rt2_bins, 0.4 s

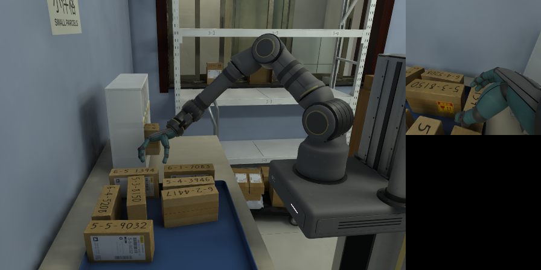R 538 -133 139, 15 66 -73, 99 -14 8, 56, tips 12 5 105, 18 74 106, 3 73 105. Base. Camera 482 713 527, -11 -93 -34, -99 11 1

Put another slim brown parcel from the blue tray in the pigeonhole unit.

0 157 167 128 135 138 162 79 128 128 128 128 128 128 128 128 128 128 128 128
